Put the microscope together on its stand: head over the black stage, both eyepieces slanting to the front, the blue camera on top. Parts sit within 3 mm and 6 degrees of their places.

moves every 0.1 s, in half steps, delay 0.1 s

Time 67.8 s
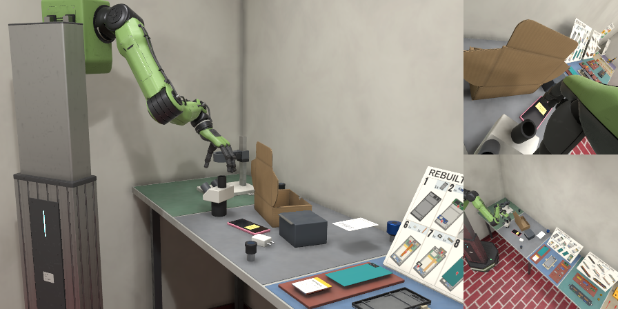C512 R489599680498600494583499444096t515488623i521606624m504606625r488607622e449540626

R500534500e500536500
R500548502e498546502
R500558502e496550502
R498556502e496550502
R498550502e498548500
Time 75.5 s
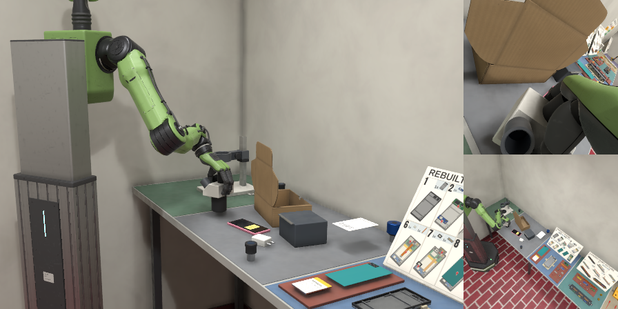C512 R490618680499600494583497444066t515499625i520580625m504580625r488580621e451561626

R496440502e502452500
R498438502e504450500
R498444502e502452500
R498454502e498454500
R496470502e496468502
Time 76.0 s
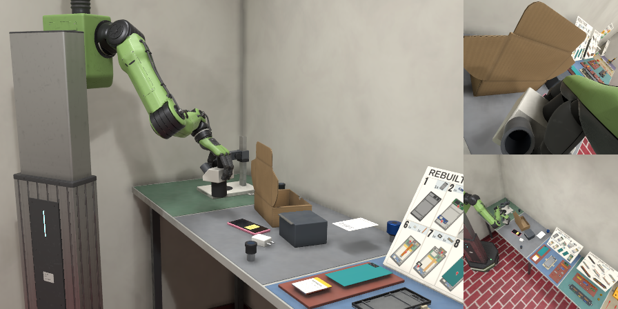C512 R490605680500600494583497444066t515499625i520580625m504580625r488580621e451548626

hold
R496496502
hold
hold
hold
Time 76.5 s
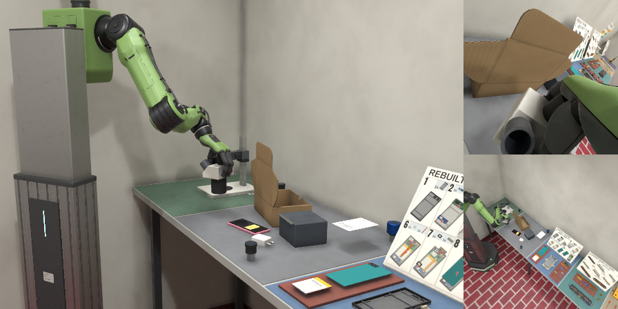C512 R489604680499600494583497444066t515499625i520580625m504580625r488580621e450547626

B499500505
B495500519
B491500537
B488499549
R496494504 B489499549
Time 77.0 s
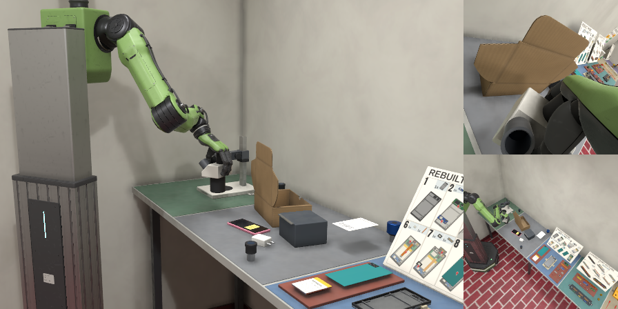C512 R487604688500600494587497451066t515499625i520580625m504580625r488580621e453547630

B492500536
B496500516
R498498500
hold
hold
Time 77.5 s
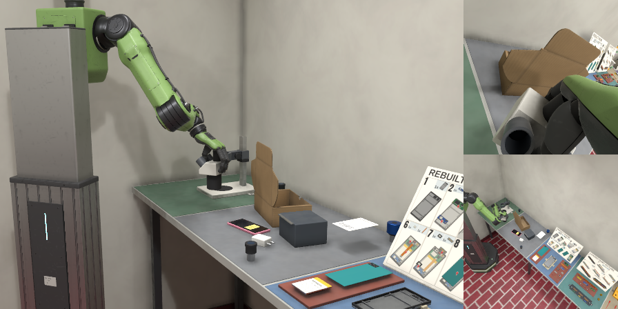C512 R485604694500600494590497457066t515499625i520580625m504580625r488580621e454547634

hold
hold
hold
R496484516502494500500
R492472533504488502500
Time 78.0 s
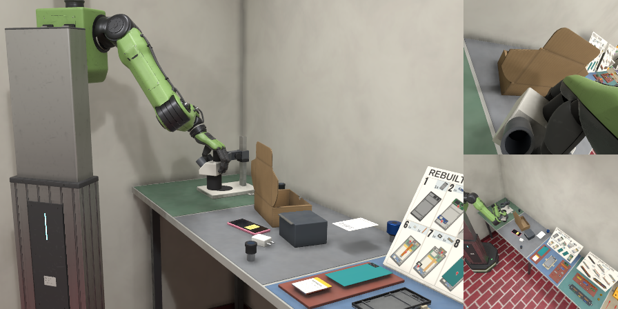C512 R485602695500600495591498459066t515499625i520580625m504580625r488580621e455547634

R488458553506480503500
R484450567506474505500
R488444573506472505500
R490444573504472502500
R492446572504470502500
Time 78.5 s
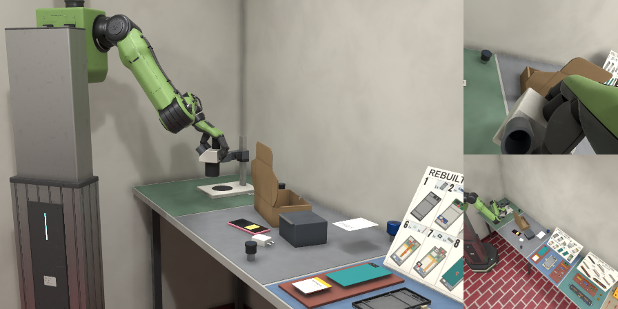C512 R483592710499600498598501478066t515499625i520580625m504580625r488580621e456550643

R492448570502470502500
R496450568500470502500
R500450570498470502500
R502454571498470502500
R504456571498470502500
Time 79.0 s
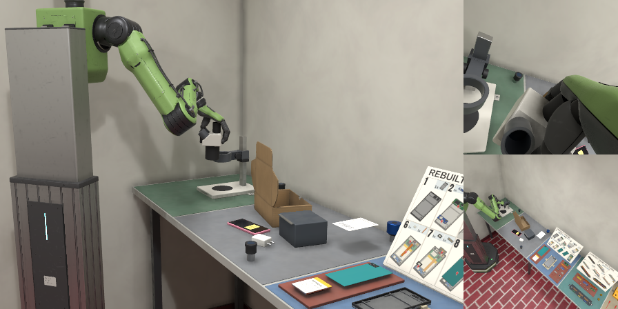C512 R483580728498600496600502505066t515499625i520580625m504580625r488580621e457554657

R508460571496470502500
R510462572496470502500
R512468572494472501500
R514472572494470501500
R516478574496470502500
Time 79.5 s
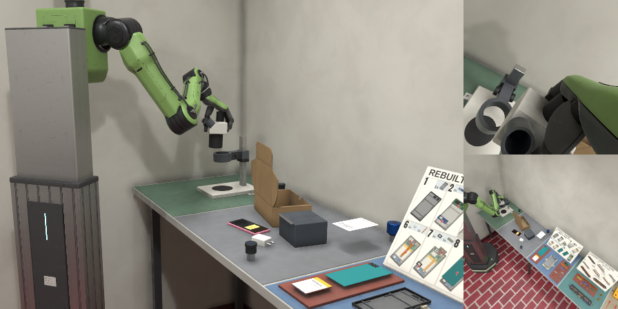C512 R487572748498599489594505534066t515499625i520580625m504580625r488580621e457555676

R514488572498472500500
R514506558504478498500
R512520538511484495500t500533499m501490498
R507522513513492493500
R500514498513498495500
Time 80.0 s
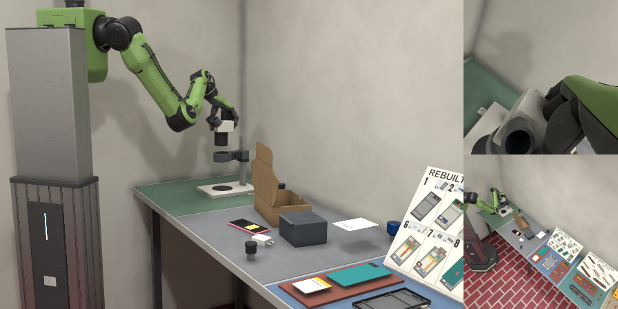C512 R491575759502600493588501547066t515499625i521580625m504580625r488580621e455555683

R496506496508500497500
hold
R498494502502500500500
hold
hold
